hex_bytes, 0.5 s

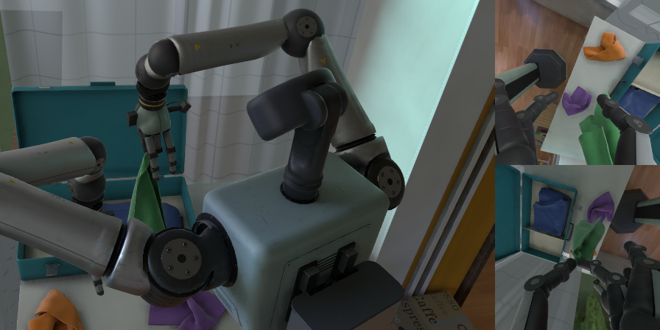R -144 751 1037, -5 99 14, 57 14 -81, 1, tips 0 -11 144, 23 77 145, 0 8 145, -23 82 144. L -242 949 852, 1 100 1, -55 0 83, 60, tips 0 40 145, 23 -103 129, 0 -38 147, -23 -102 130. Base. Camera 1320, 8 59 80, 99 -13 0

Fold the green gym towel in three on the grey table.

800800800800800800FFF800800800800800800800800800800800800800800800800800800851800800800800800800800800800800800800800800800
